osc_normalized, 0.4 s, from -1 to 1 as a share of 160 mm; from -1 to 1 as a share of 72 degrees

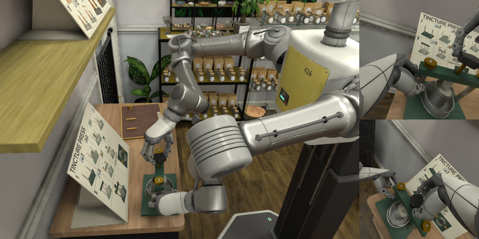R 560 -29 956, -2 1 -100, 92 38 -1, 37, tips 14 24 134, 27 78 135, 6 78 135, -11 47 60. L 567 51 844, 20 -74 -64, -97 -26 0, 8, tips 16 -38 133, 26 -61 136, 6 -62 135, -11 -46 60. Base. Camera 611 691 1600, -14 -82 -56, -99 15 2

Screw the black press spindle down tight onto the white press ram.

[-0.003, 0.007, 0.000, 0.002, -0.002, -0.489, 0.56, 0.000, 0.005, -0.007, 0.000, 0.000, 0.000, 0.006, 0.002, -0.001, 0.000, 0.000, 0.000, 0.000, 0.006, -0.001, 0.000, 0.000, 0.000, 1.00, 0.000, -0.015, -0.006, 0.000, 0.009, -0.004, 0.000, 0.000, 0.000, 0.000, 0.000, 0.000, 0.000, 0.000, 0.000]
